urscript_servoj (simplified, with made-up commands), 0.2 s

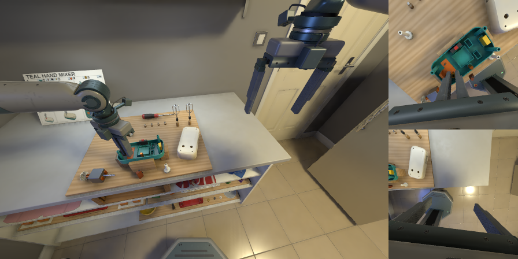R joints 126 47 -92 118 -57 100 -107, 451 -224 1194, 0 0 -100, 0 -100 0, 128. L joints 111 57 -110 130 98 -81 50, 462 277 969, 0 0 -100, -35 -94 0, 12. Torso joints 676. Base. Camera 138 0 1406, 73 0 -69, 0 -100 0
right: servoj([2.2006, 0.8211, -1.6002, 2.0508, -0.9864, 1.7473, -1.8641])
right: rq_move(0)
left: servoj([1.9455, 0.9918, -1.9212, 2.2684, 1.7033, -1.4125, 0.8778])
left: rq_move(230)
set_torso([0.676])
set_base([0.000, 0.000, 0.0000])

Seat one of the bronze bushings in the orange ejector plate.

left: servoj([1.9360, 0.9898, -1.9250, 2.2694, 1.6922, -1.4056, 0.8817])
left: rq_move(255)
set_base([0.000, 0.000, 0.0002])
